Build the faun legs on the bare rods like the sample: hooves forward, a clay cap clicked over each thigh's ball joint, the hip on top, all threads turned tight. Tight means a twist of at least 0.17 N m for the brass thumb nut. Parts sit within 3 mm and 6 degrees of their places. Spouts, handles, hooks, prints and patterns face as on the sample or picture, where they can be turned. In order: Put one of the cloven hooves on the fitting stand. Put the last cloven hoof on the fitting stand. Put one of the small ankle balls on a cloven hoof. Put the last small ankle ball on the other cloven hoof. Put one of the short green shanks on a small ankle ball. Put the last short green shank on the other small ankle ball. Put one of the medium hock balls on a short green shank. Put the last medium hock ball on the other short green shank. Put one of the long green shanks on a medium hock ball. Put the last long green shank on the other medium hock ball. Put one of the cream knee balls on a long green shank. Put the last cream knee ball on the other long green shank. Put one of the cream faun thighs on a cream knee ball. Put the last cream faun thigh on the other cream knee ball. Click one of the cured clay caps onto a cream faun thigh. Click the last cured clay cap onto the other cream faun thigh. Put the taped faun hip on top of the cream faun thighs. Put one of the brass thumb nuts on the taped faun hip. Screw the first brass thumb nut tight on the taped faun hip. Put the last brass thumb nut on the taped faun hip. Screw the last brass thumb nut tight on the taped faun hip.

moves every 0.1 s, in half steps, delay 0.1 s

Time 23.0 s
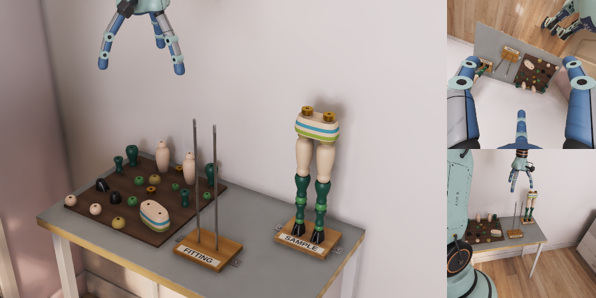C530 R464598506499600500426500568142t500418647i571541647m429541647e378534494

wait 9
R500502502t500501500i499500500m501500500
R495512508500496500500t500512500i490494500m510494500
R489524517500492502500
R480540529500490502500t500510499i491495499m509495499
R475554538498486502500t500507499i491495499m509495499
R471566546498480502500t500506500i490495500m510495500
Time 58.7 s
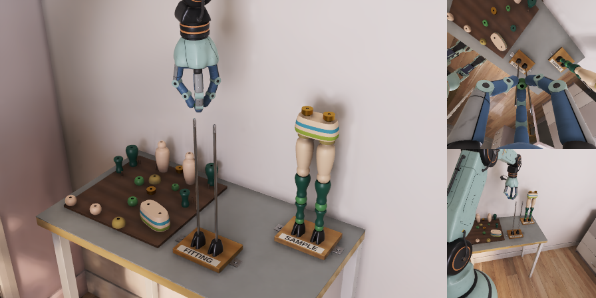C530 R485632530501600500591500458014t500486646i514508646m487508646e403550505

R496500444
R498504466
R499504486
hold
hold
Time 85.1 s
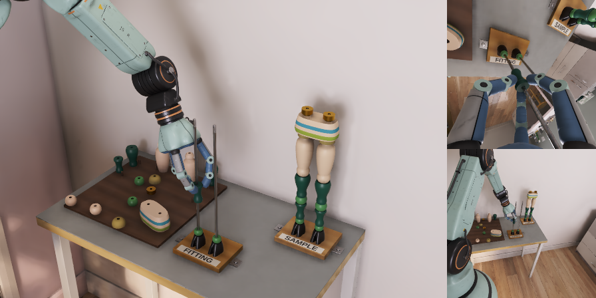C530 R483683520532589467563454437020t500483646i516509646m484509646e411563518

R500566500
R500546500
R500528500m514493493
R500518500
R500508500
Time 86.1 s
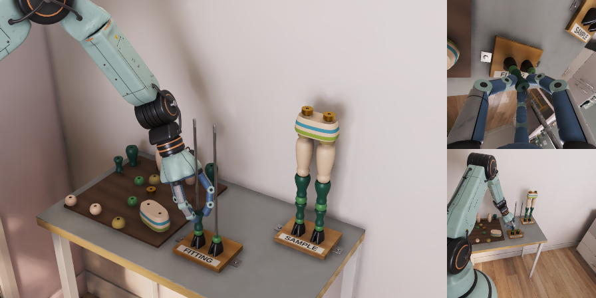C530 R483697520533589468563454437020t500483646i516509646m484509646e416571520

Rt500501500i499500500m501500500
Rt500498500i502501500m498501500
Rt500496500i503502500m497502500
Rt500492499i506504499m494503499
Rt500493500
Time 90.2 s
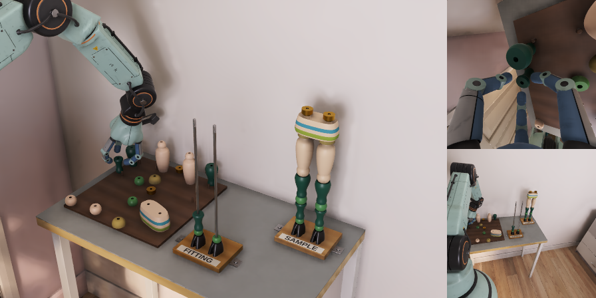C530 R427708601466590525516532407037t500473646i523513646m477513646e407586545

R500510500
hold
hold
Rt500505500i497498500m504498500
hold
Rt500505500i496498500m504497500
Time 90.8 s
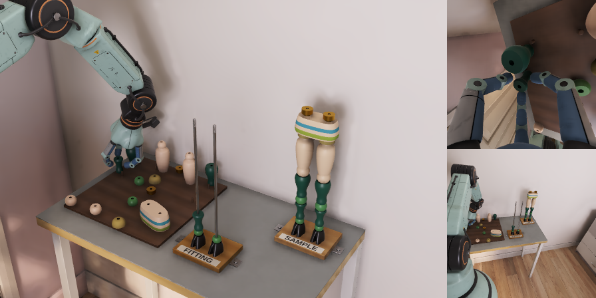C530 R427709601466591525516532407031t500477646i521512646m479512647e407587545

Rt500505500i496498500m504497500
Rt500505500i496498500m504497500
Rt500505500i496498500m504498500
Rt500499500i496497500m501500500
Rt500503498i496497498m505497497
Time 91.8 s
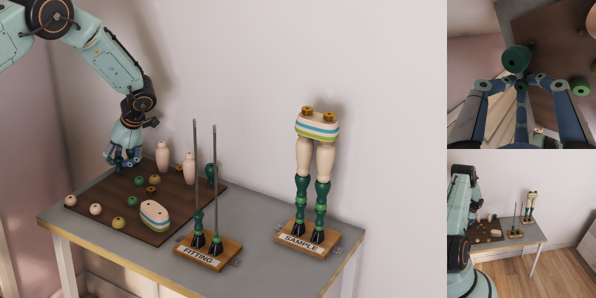C530 R427709601466591525516532407020t500483646i516509646m484509646e407587545

hold
hold
R500488500
R502470498
R511450485500502500500
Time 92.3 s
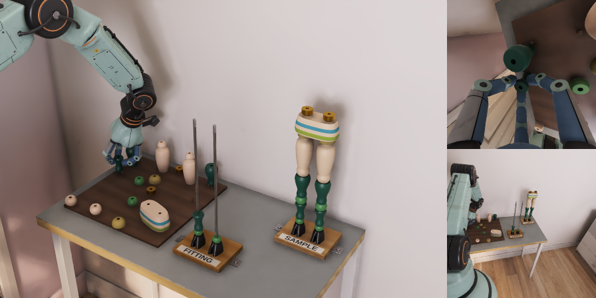C530 R427706601466591525516532407020t500483646i516509646m484509646e406585544

R524434468
R537430450498504500500
R548430439498506500500i491495495m509494495
R550430433500506500500t500508497i490494495m510493495
R550432433500506500500t500510496i488493494m512493494
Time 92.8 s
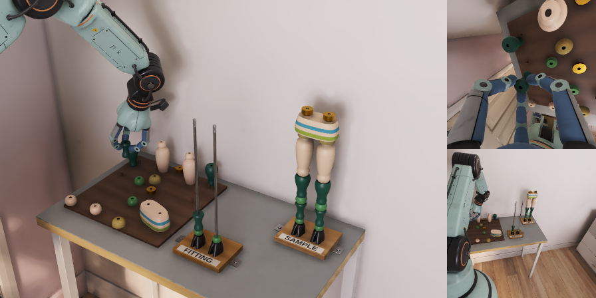C530 R437687587468591527512532406020t500483646i516509646m484508646e407570532

R550434435498506500500
R550432433498506500500m512493494
R550432433500506500500
R550432433500506500500
R550432435498506502500
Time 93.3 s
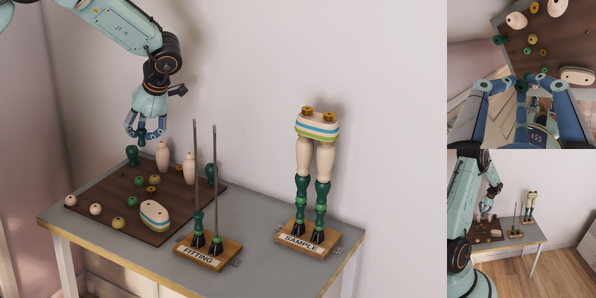C530 R451668569470591529506532406019t500483646i516509646m484509646e407560519

R550434437498506502500
R550434435500506500500
R548432433500508500500
R550432435500506500500
R550434435500506500500
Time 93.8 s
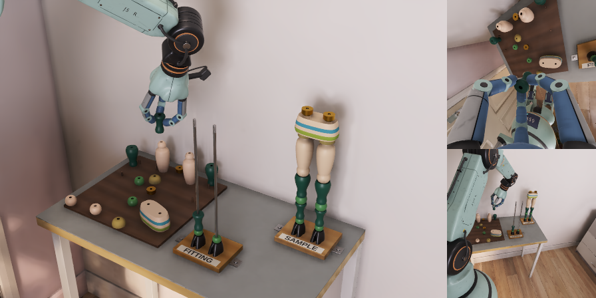C530 R465649551471591531500532405019t500483646i516509646m484509646e408555508

R552434433498506500500
R550432435498506500500
R550434435500506500500
R550436433500506502500
R553446429500508502500
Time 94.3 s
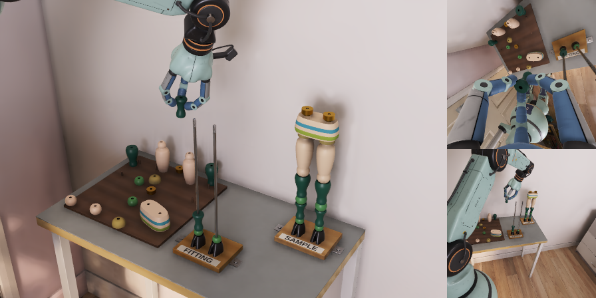C530 R479630532473591532494532405019t500483646i516509646m484509646e412556499

R557458426500508500500
R557476426500506500500
R552494433500504500500
R539506452500504500500
R524508470
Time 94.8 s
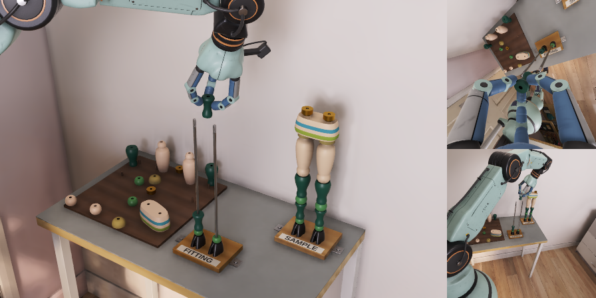C530 R493625514475591534488532406019t500483646i516509646m484509646e422566490

R509504487
hold
hold
hold
R500504504498500494500
R500508506499500490500
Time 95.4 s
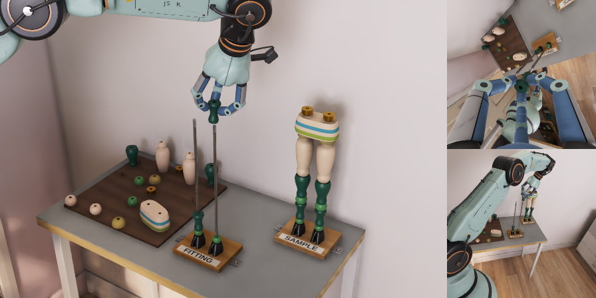C530 R494625512476591534488532406019t500483646i516509646m484509646e422566489

R496510504499500490500
R498514502498500494500
R500518502498500496500
R502524500
R500532500
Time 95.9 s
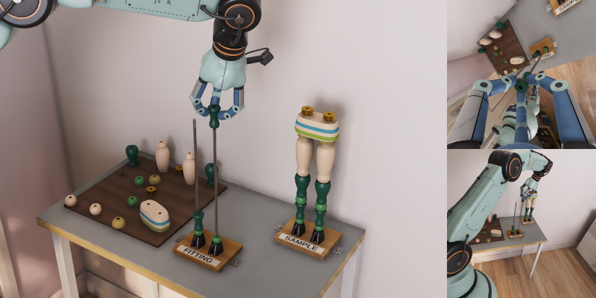C530 R494629513482593533490531406019t500483646i516509646m484509646e419563490

R500544500502500502500
R500558500504500506500
R502568498507500509500
R502570500509498511500t500506497i491496496m507494497
R502572500509498511500
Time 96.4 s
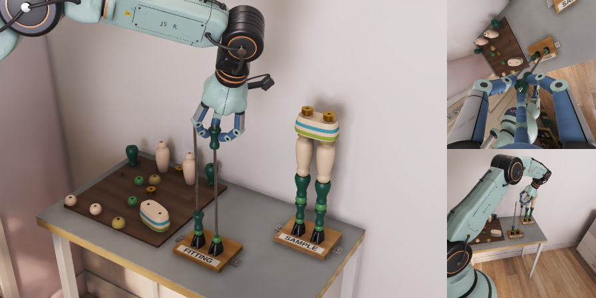C530 R494644513477590536489535407019t500483646i516509646m484509646e425570489

R500576500505498508500
R500582500t500507497i492495496
R500588502500500500500t500508497i491494496m510494495
R498592502498500498500t500509496i490493495m512493494
R498592502t500510495i489492494m513493493
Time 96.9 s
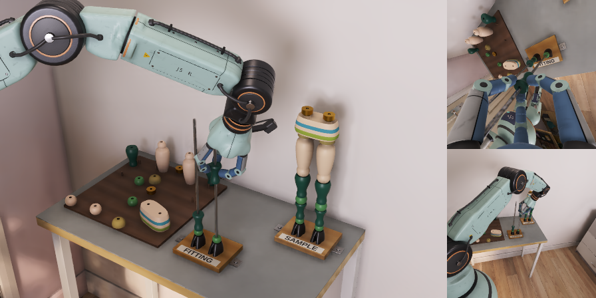C530 R494667513472588539489537408020t500483646i515510645m483508647e431581489

R498592500
R500592500
R500588502t500510495
R500568502
R500548502
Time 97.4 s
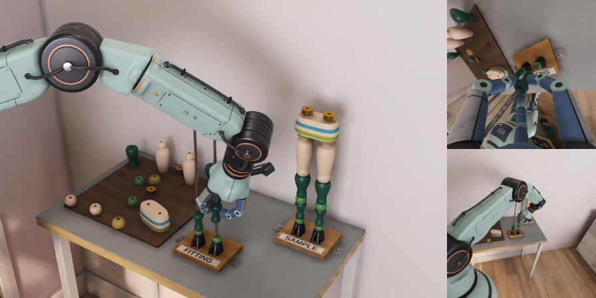C530 R494691513472588538489536408019t500483646i516509645m484508646e436594489

R500532502
R500520500t500509496i490494495m511494495
R498510500t500510496i489493495m512493494
hold
Rt500507497i493495497m508495496
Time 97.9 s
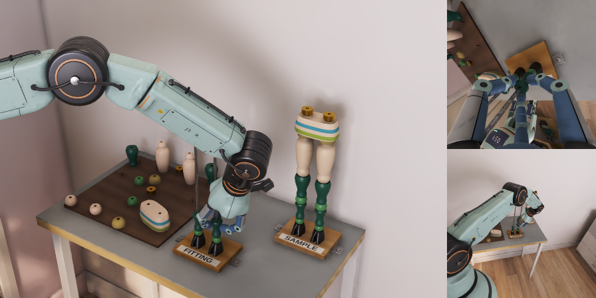C530 R494698513473588538489536408019t500483646i516509645m484508646e437597489

Rt500508496i491495496m509494495
Rt500507497i492496497m508495497
Rt500502499i497498499m503498499
Rt500499500i501500500m499500500
Rt500497500i503501500m498501500
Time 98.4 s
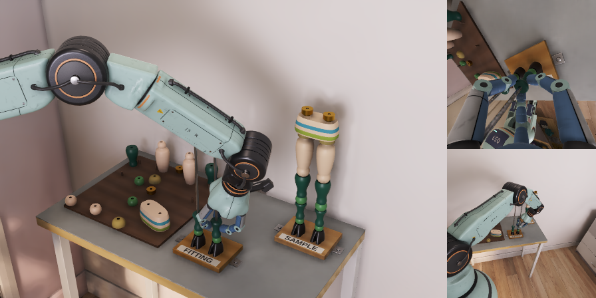C530 R494697513473588538489536407021t500482646i517510646m483509647e437597489

Rt500495500i504502500m496502500
Rt500492500i506504500m494504500
Rt500494500
Rt500497500i502502501m497502500
hold
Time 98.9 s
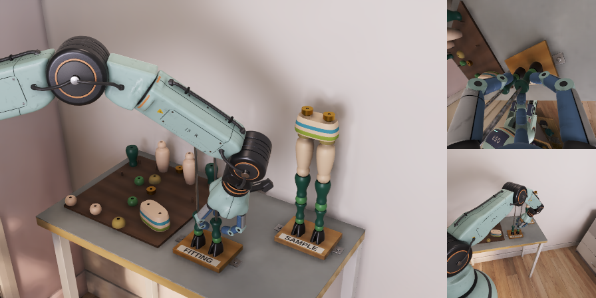C530 R494698513473588538489536408036t500474647i523513646m477513647e437597489

hold
R506490498
R512478493
R532476474
R543484457498498498500
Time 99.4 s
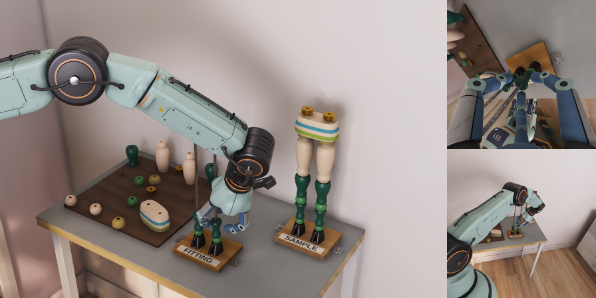C530 R498694510473588538489536407037t500473647i523514647m477513647e437599488

R506504444496494494500
R454520441497488488500t500501500i499499500m501500500
R419516451495484486500t500504499i494496498m506497498
R402506464493482488500t500501500i499499500m501500500
R399494481493482488500
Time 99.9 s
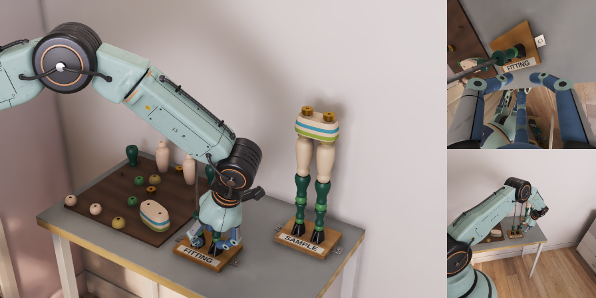C530 R485697496478592532503533406030t500476646i520511646m480512646e432583484

R396486495493482488500
R397482513493482489500m499500500
R404484534493480489500
R418492559491480487500
R433500578491480489500
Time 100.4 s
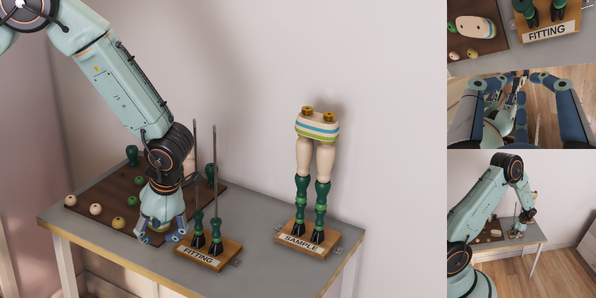C530 R459693502485596522523525406034t500475646i521512647m478512646e418562492

R448508591491480489500
R462514598493482491500
R473516600493482491500
R479518603493482491500
R481518601495484492500
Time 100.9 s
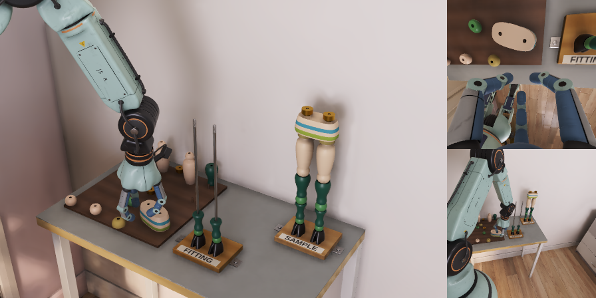C530 R449697529491599511542514410034t500475646i521512647m478512646e412560511

R481520601495484492500
R479520601493484491500
R477524599492484493500
R476530587492484493500
R475536569494486494500
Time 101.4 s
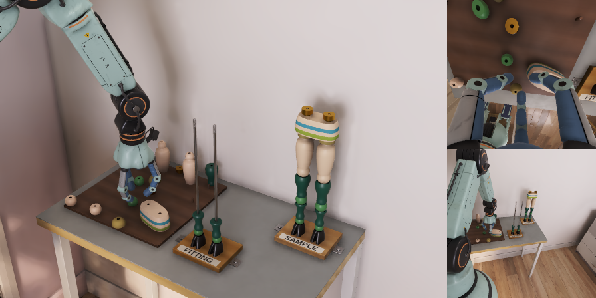C530 R443704555497600502556503417034t500475646i521512647m478512646e407567529

R479532545496490496500
R485522521498494498500
R493512508
hold
hold
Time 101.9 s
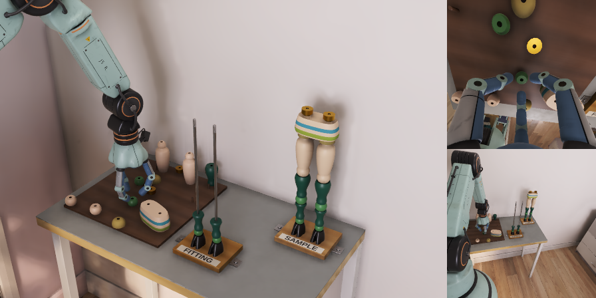C530 R440709562499600500561500420034t500475646i521512647m478512646e406572535

hold
R500512498
R500524496498500498500
R500528498
R498522500
R498512500
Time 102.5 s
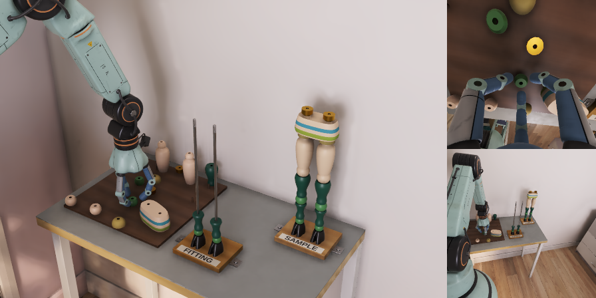C530 R440714561500600499560499420034t500475646i521512647m478512646e408575536

R500504498
hold
Rt500505500i495497500m504498500
hold
Rt500505500i495497500m504498500
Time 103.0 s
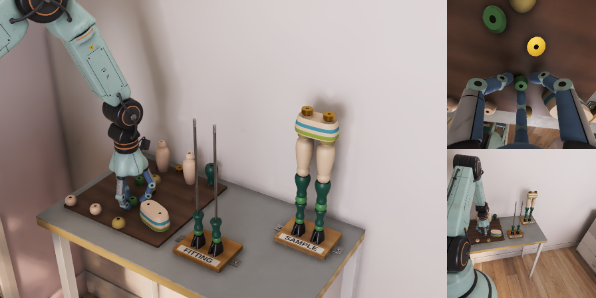C530 R440715561500600499560499420029t500477647i519511647m480511646e408575536

Rt500505500i495497500m504498500
Rt500505500i495497500m504498500
Rt500502499i496498498m503498499
Rt500507496i490494494m509495495
R500502500t500512494i484491490m515491491
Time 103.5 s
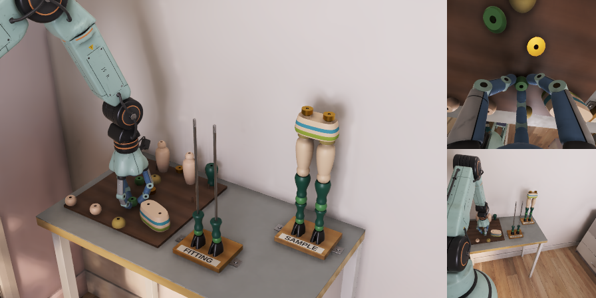C530 R440715561500600499560499420022t500481647i516509647m482510647e408575536

Rt500513494i484490490m516491491
hold
Ri485491491
hold
hold
R500488500
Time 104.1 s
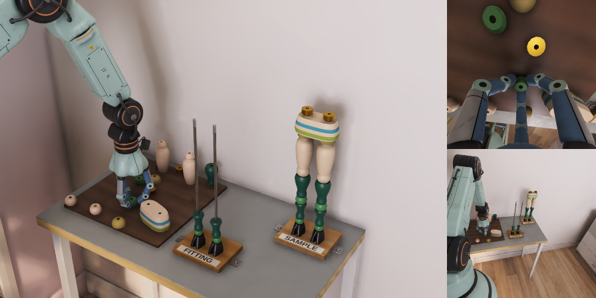C530 R440715561500600499560499420020t500481646i515508646m483509646e408576536

R502470500
R509446493500498500500
R517424483
R528412474500498502500
R534408466500496502500
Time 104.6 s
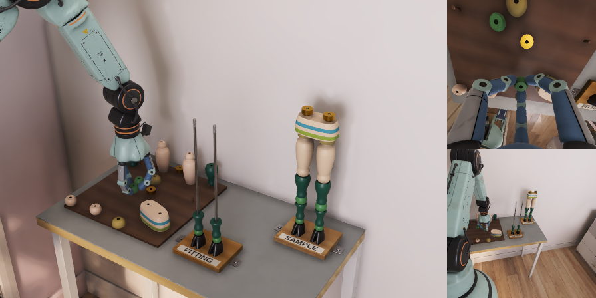C530 R444699558500600500562500421020t500481646i515508646m483509646e404564529

R539406462500496500500
R541406463498496500500
R540408465498496500500
R539406462500496500500
R539404462500496500500
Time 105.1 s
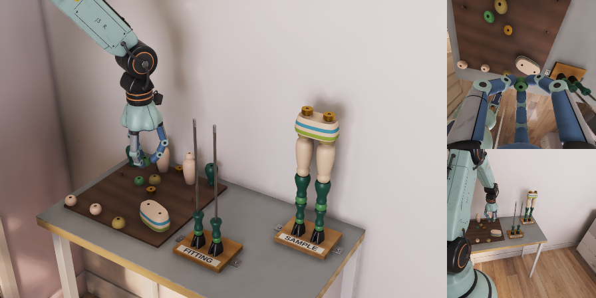C530 R455672547500600500565500424020t500481646i515508646m483509646e398551516

R539408462498496500500
R540408465498496500500
R538408464500496502500
R539406462500496502500
R541408463500496500500
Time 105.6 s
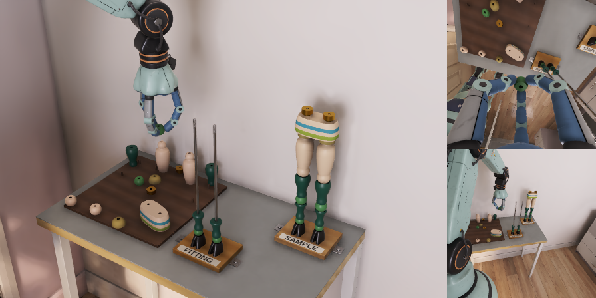C530 R465646537499600500568501427020t500481646i515508646m483509646e394544508

R547416457
R553430449498496500500
R560458444498496500500
R562484444500496500500t500513494i486491492
R545500457
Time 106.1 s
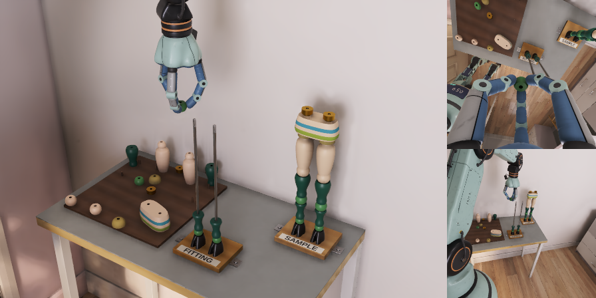C530 R480631523499600500571501429020t500481646i515508646m483509646e399546502

R528506474
R511504489
hold
R500500500
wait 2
R502504502498500502500
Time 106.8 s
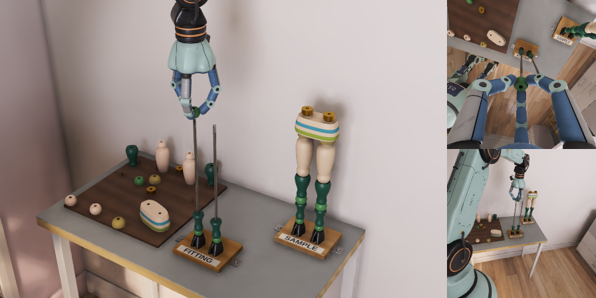C530 R484631519500600500571500429020t500482646i515508646m483509646e401548501

R504510504
R502514502500500502500
R500518500
R500528500496500498500
R500538502493498491500
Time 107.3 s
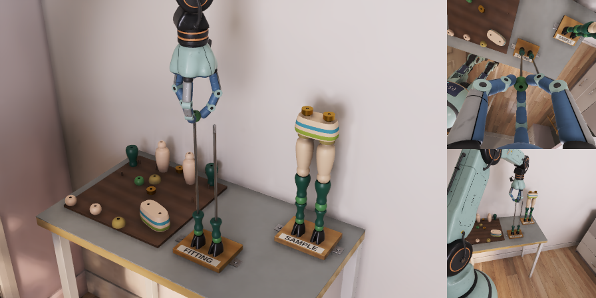C530 R484635520499600499571500429020t500482646i515508646m483509646e403550502

R498544504485498483500
R496542504477500476500
R496540504476500472500
R496542504474500472500
R498546502474500472500m515489491
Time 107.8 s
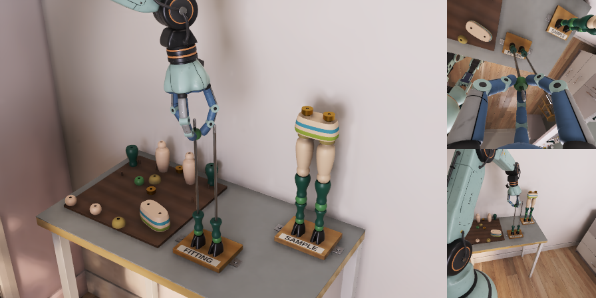C530 R483646520517597481569474432020t500482646i515509646m483510646e398548507

R500550502476500474500
R498560502483500481500
R498576500491500489500t500509496i492496496m509490495
R502588498i502502502m502497499
R504598496t500502499i505505504m499503502
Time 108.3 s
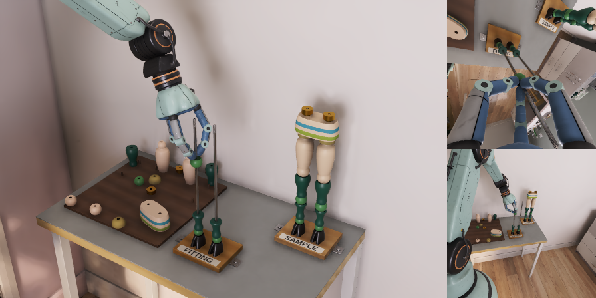C530 R483663521533588466563453438004t500487644i507502642m490501642e402553514

R504602496i504503503m498505503
R504598496t500500501i498500499m500504501
R504578496
R502558496i497499498m502500499
R502538498t500504499i498499500
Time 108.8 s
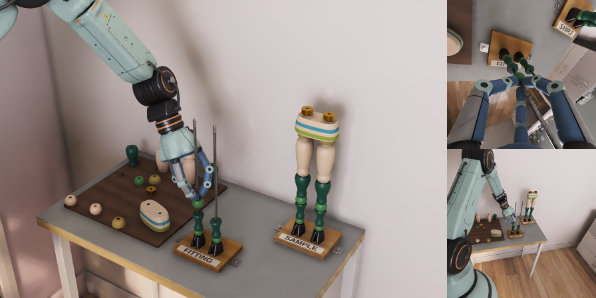C530 R483687520533588466563453438010t500484645i509505644m488506644e412565519

R502526496i498499500
Rt500503499m502499499
R504510494
R504510494
hold
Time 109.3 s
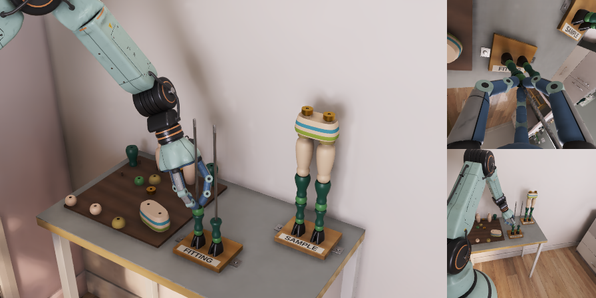C530 R483690521533588467563453438009t500487644i509506644m488507644e413567520

Rt500501500i498498499
R502508496t500498501i502500500m501500500
R502504496t500493502i508504502m495503502
R500504498t500489502i512506502m491505502
R500502500t500488502
R500500502
Rt500498500
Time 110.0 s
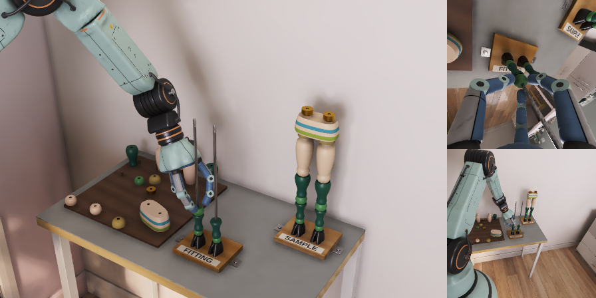C530 R483691521533588466563453438031t500476646i520511646m480512646e413567520

hold
hold
R496490502
R489478507
R472476528
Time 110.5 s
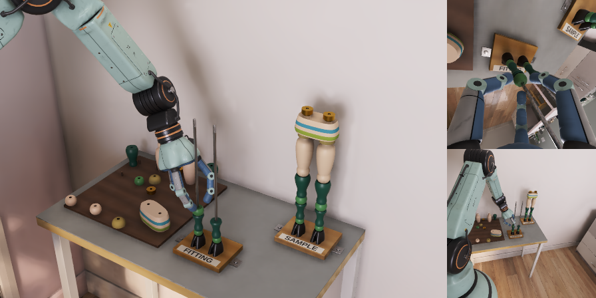C530 R482688522533588466563453438033t500475646i521512646m479512646e411565520

R455482549502502500500
R448498565508512503500
R449512575516520503500
R453522575520526503500
R457524571522528505500
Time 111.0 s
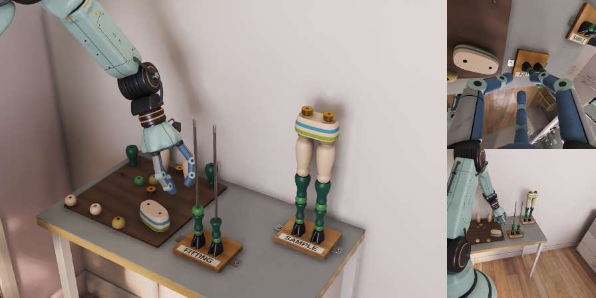C530 R469689539528592471554460426033t500475646i521512646m479512646e405564527

R457524573522528507500
R457524573520528507500
R457526573520528507500
R459526573520530507500
R459526573517530509500
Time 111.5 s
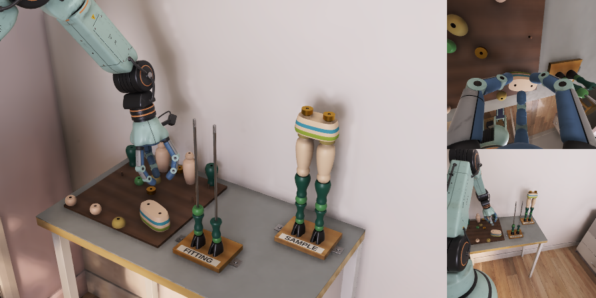C530 R457696560516597483532478408033t500475646i521512646m479512646e404569535

R459526573517530509500
R459526571517530509500
R459528569515528509500
R462536564515528511500
R468538554513526511500
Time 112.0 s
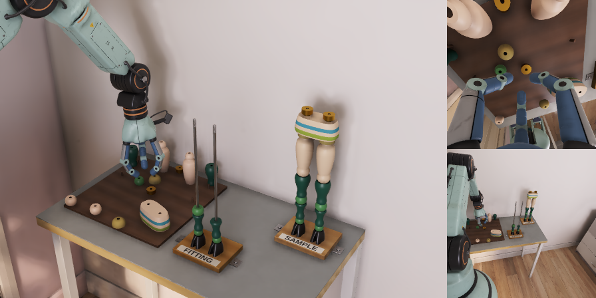C530 R445704580504600494506494400033t500475646i521512646m479512646e403576542

R480532537509520509500
R487524521506512504500
R493512508504506502500
hold
hold
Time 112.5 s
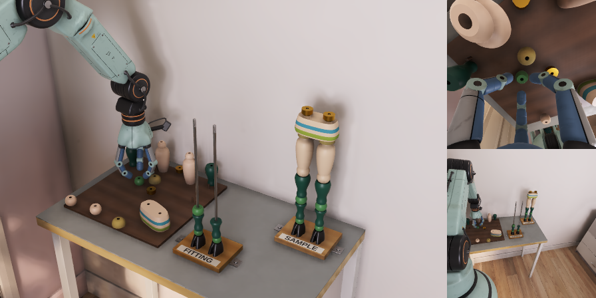C530 R442709586499600499495499400033t500475646i521512646m479512646e403581545

hold
R500514500
R500526500502498498500
R500528500
R500522498500500500500
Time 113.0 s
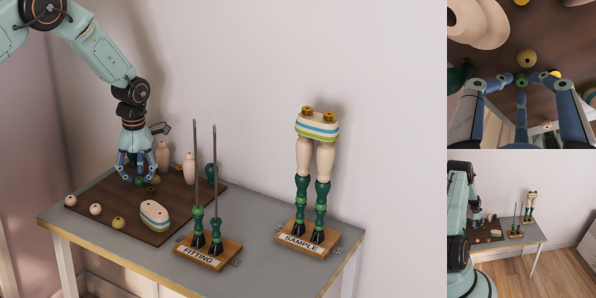C530 R442713586500600500496500400033t500475646i521512646m479512646e404584546

R500514500
hold
R500500500
Rt500504500i496498500m504498500
hold
Rt500504500i496498500m504498500
